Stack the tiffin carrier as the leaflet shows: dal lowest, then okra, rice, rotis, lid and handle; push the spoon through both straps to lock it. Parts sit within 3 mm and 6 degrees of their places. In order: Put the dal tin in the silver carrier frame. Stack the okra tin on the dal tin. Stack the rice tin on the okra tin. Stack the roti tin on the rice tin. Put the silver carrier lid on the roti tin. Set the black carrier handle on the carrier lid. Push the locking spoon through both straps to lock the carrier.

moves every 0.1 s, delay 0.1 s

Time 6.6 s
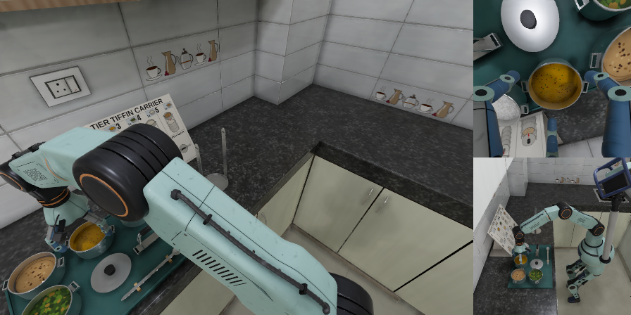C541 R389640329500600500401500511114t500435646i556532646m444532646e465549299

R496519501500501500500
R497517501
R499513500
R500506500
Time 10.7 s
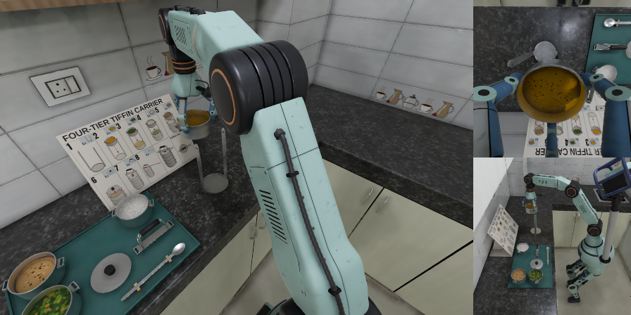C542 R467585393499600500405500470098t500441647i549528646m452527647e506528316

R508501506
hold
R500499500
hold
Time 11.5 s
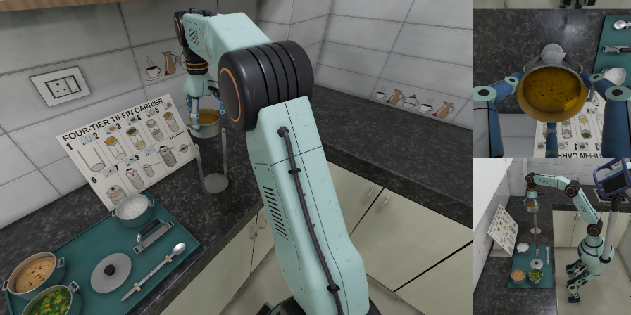C542 R474587396500600501405500470098t500441647i549528646m452527647e508528317

R510517488
R506520493
R502520498
R500517500
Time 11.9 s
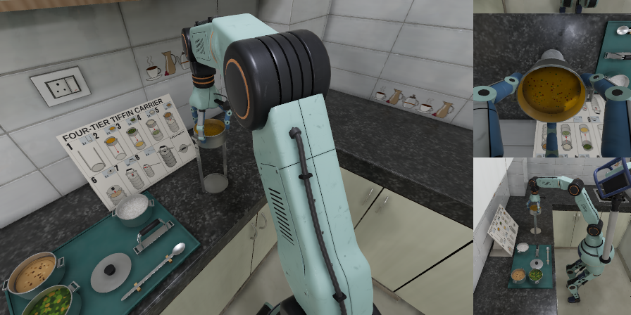C541 R477595392500600501405500470098t500441647i549528646m452527647e510524313

R500512499
R500505499m531484494
hold
R500499500500500501500
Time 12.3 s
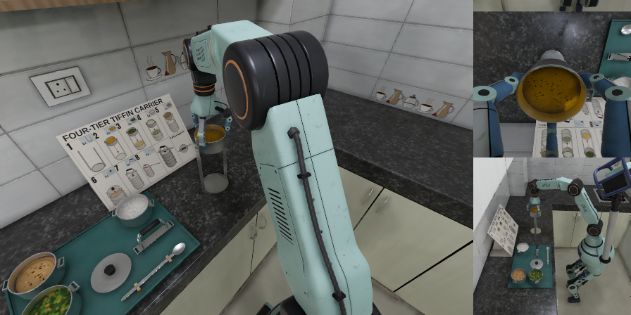C541 R477599392500600501405500470098t500441647i549528646m452527647e510525313

hold
hold
R500506500
R500516500
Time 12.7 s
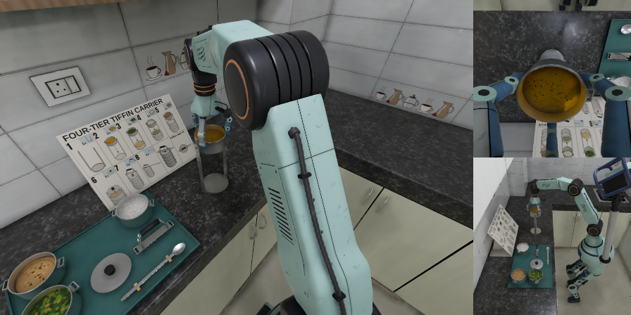C542 R477600392499600501405499470098t500441647i549528646m452527647e510525313

R500529500
R500540499
R500546499
R500549499
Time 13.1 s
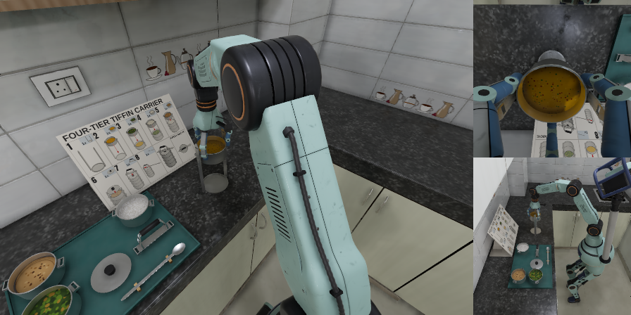C541 R477614392499600500405499470098t500441647i549528646m452527647e509526315

R500548500
R500548499
R500545499
R500540499
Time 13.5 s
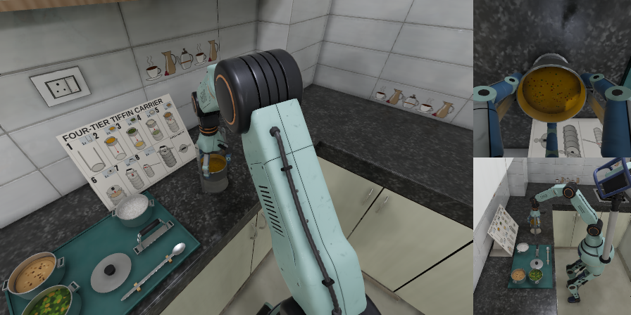C542 R477638392499600500405499470098t500441647i549528646m452527647e505533323

R500529499
R500518499
R500511499
R500508500
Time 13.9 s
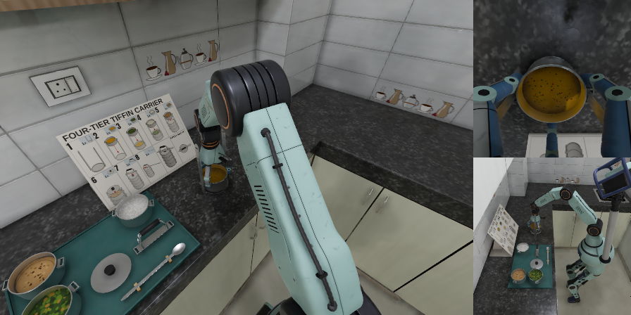C542 R477648392499600500405499470098t500441647i549528646m452527647e504537326

R500504500
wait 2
R500501500t500511500i484492499m516492499
Rt500499500i500500501m500500501
Rt500498500i502501500m498501500
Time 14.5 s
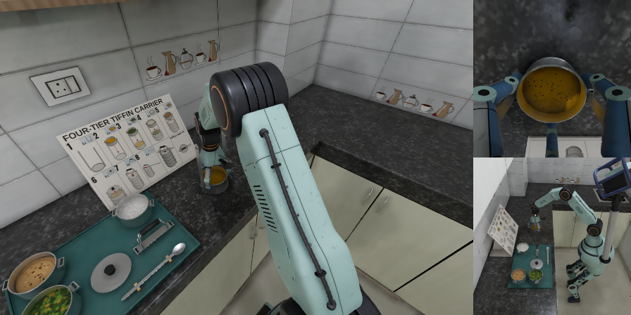C541 R476649393500600501405500470099t500441647i550529646m451528647e503538327

Rt500496500i503502500m497502500
Rt500493500i506504500m493504500
Rt500495500i506504500m493504500
Rt500498500i503502500m496503500
hold
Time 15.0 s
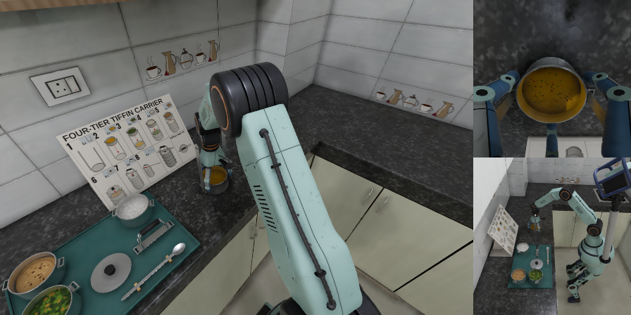C541 R477650392499600501405500470115t500434647i556533647m444532647e503538327

Rt500501500
hold
R500496500
R500489500
R500476500
R500461500
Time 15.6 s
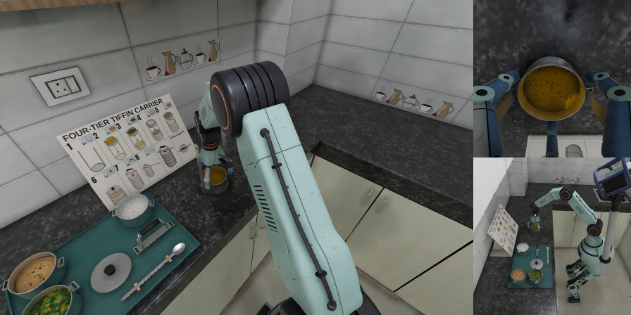C542 R477646392499600501405499470114t500435647i556533647m444533647e504535325

R500449500
R500440501
R500436501
R500436501
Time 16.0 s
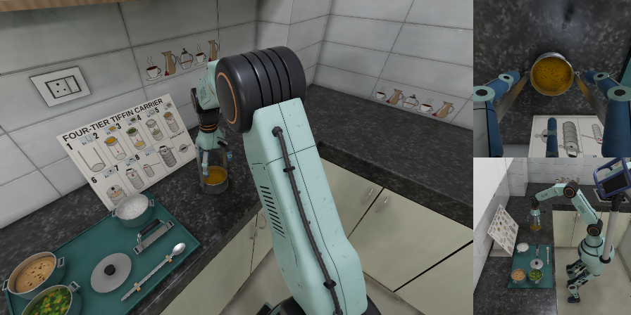C541 R477623392499600501405499470114t500435647i556533647m444533647e508528317

R500440501
R499445500
R496454497
R492465491
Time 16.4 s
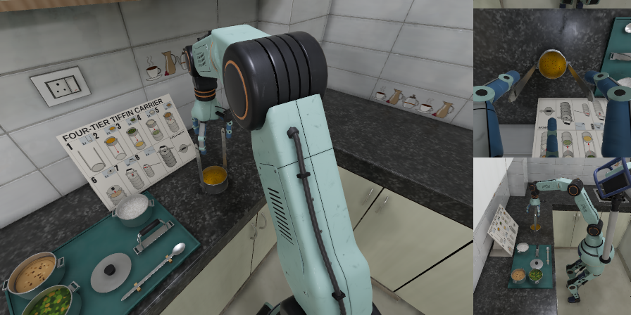C541 R477600392499600501405499470114t500435647i556533647m444533647e510525313

R483477481
R473487468500499500500
R465494457500498500500
R462499453500497500500
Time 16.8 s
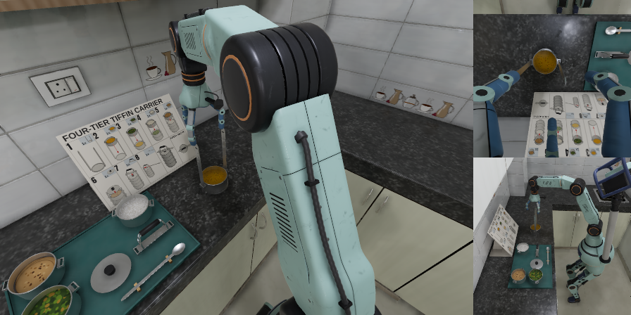C542 R468589382499600501405500469114t500435647i556533647m444533647e509520304

R460504451499497500500
R460509451499497500500
R460514451499497500500
R460517451499497500500
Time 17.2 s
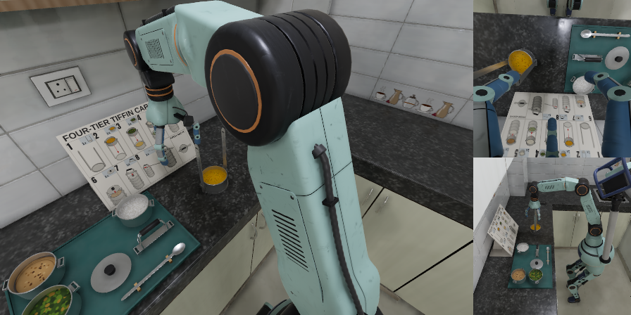C541 R453591363500600501406500465114t500435647i556533647m444533647e507518297

R462518452499497500500
R462519452500497501500
R462520453500497501500
R461521452499497501500
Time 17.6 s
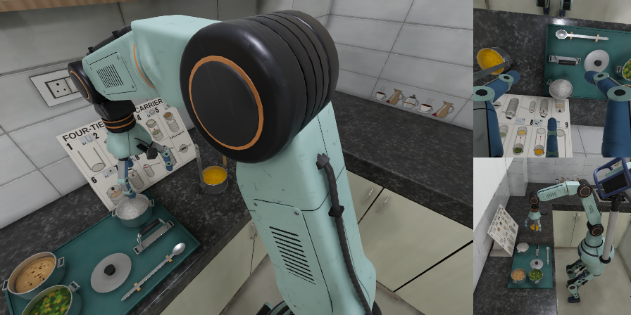C541 R436598343500600501408501461114t500435647i556533647m444533647e503517292

R462521454499497500500
R462522453499497500500
R462521453499497501500
R462521453499497501500
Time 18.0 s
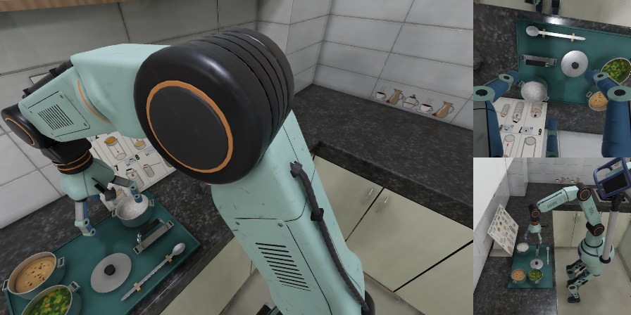C541 R420607322501600501410501457114t500435647i556533647m444533647e495520289

R462521453499497501500
R462523453500497501500
R463524455500497501500
R464527455499497500500
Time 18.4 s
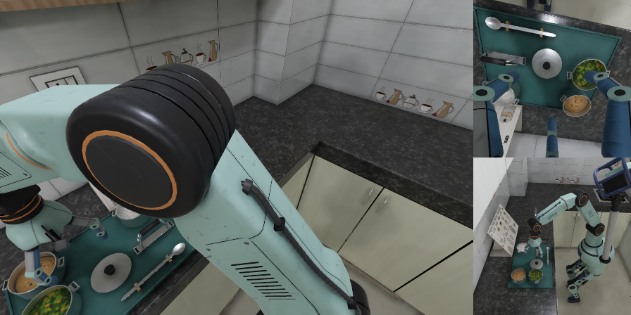C541 R403616302500600501412501453114t500435647i556533647m444533647e482526284

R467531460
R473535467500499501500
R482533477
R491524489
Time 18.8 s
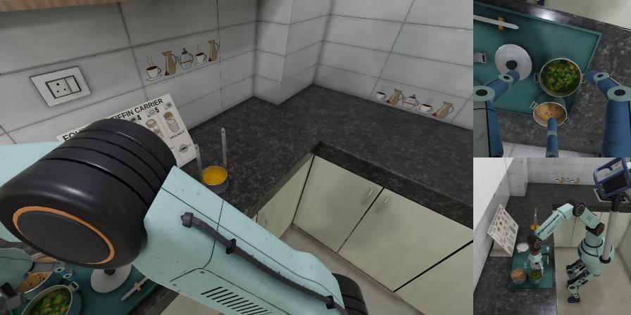C541 R389629284501600501413501451114t500435647i556533647m444533647e469537279

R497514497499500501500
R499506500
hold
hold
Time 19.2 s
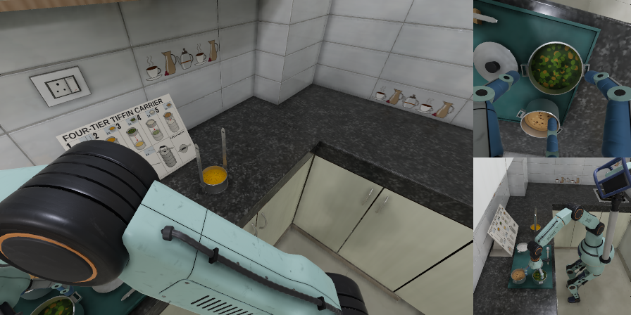C542 R386637281500600500413500451114t500435647i556533647m444533647e465540278

hold
R505500496
R510501491
R513503488
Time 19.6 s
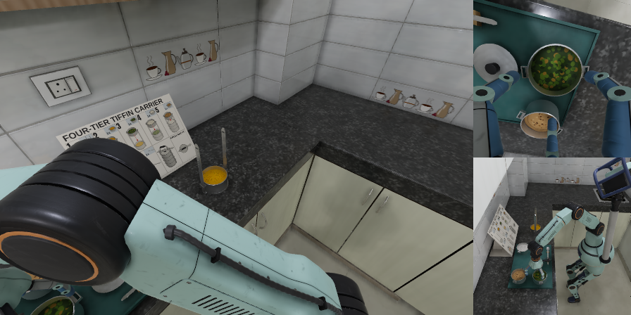C542 R388637280500600500413500451114t500435647i556533647m444533647e467539277

R512508488
R507517492
R503523497
R501523500
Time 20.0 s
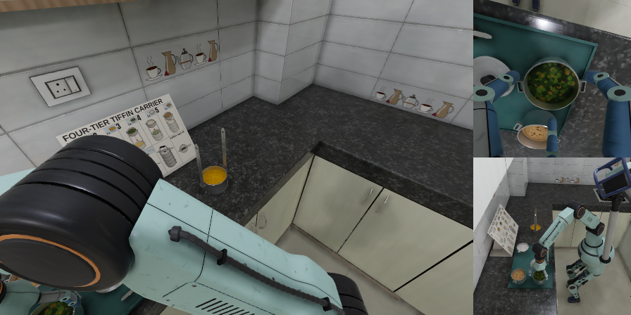C541 R391642276500600500413500451114t500435647i556533647m444533647e467538276

R500517501
R500510500
hold
hold
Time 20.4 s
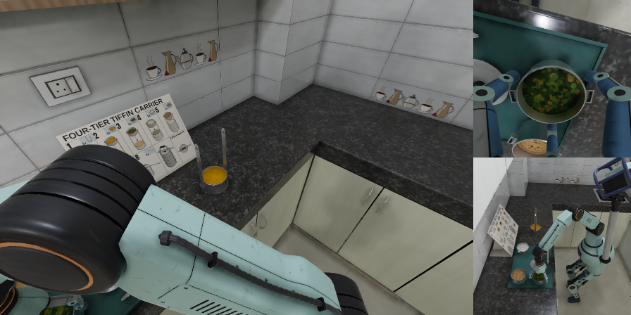C541 R391648276500600500413500451114t500435647i556533647m444533647e465540276

hold
Rt500512500i490494500m509495500
hold
Rm509495500
Rt500502500i495497500m506496500
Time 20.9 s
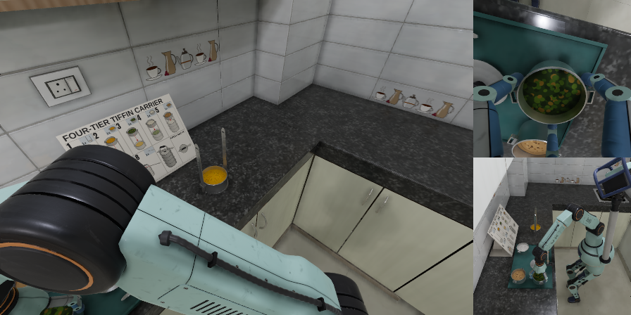C541 R392648276500600500413500451101t500442647i550529647m449530647e465540276

Rt500512500i482489499m519488499
Rt500522498i469482495m531481495
Rt500524498m531481495
R500499500
R500494500
R500488500
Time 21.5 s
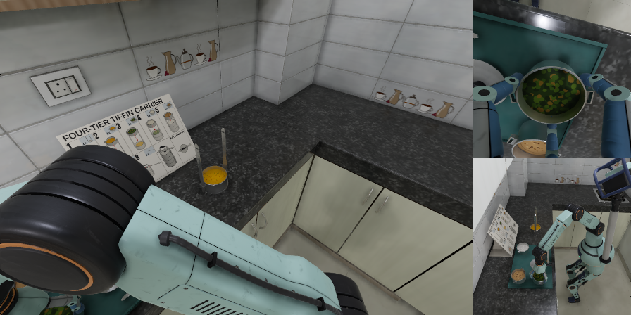C541 R391648276500600500413500451098t500442647i548528647m450529647e465541276

R500476500
R500461500
R502452503
R505451509
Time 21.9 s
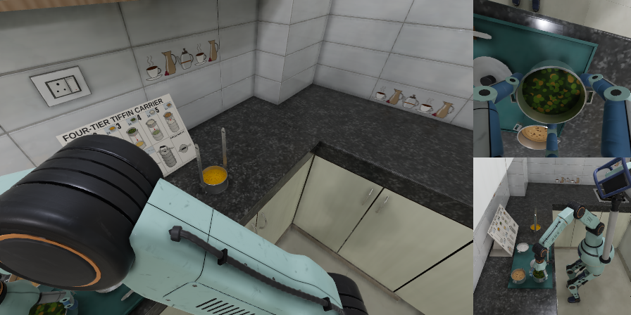C541 R392638276500600500413500451098t500442647i548528647m450528647e469536276

R511453518
R519456530500501500500
R525461539500502500500
R529468544500503499500
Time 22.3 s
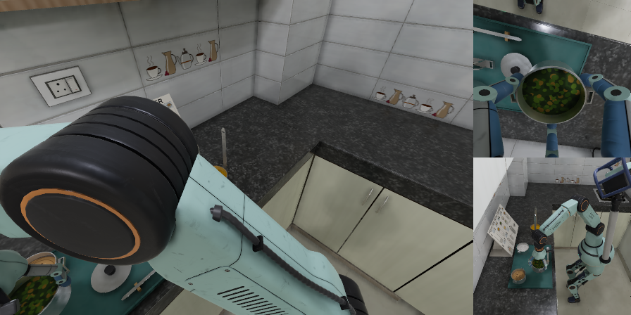C541 R398616286499600500413499451098t500442647i548528647m450528647e482526280

R531473547500504499500
R532476549500504499500
R532479549501503499500
R533480551501504499500
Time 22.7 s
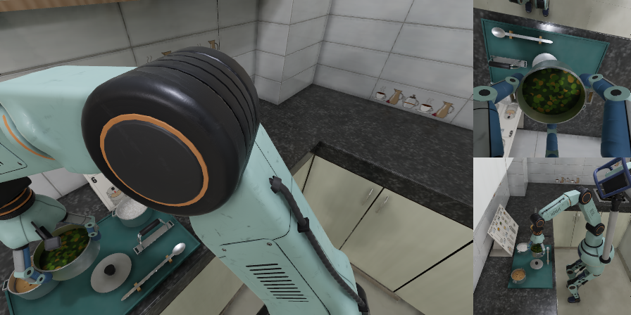C541 R410606303500600499410499456098t500442647i548528647m450528647e491521284

R533479551500504500500
R533480549500503500500
R533480550501503499500
R533480549501504499500
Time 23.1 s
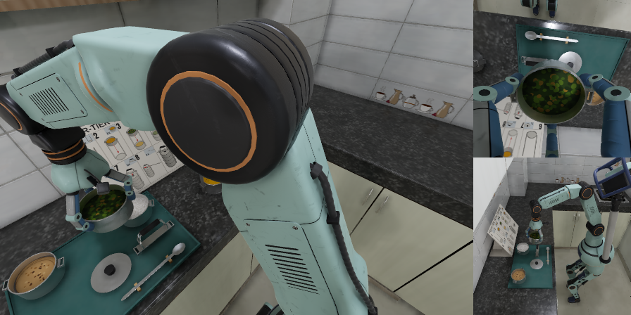C542 R426596328499600499408499461098t500442647i548528647m450528647e502517289

R532480550501504500500
R533481551501504500500i472482495m530482495
R534482552500504499500
R533485551500504499500
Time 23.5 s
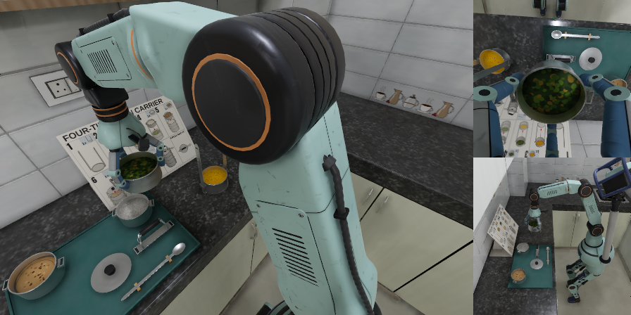C541 R439589346499600500406499465098t500442647i548528647m450528647e505517292

R534489552501503499500
R534493552501502499500
R535496553
R535500553
